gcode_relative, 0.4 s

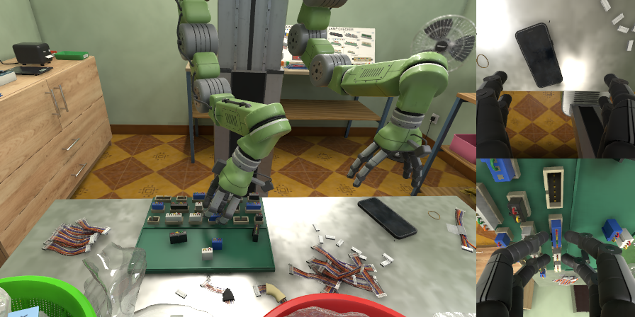R 511 -122 50, 1 -44 -90, 100 -2 1, 20, tips 18 -16 146, 18 20 147, -18 15 146, -18 -16 146. L 467 302 117, 0 0 -100, 0 -100 0, 126, tips 18 74 147, 18 -74 147, -18 -74 147, -18 74 147. Base. Camera 998 -104 490, -85 6 -51, 5 100 4

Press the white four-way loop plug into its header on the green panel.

T1 G91 G1 X6.3 Y-1.7 Z15.9 A0.0 B0.0 C0.0 S17.5
T1 M100 (index) 0.0 -1.5 -0.3
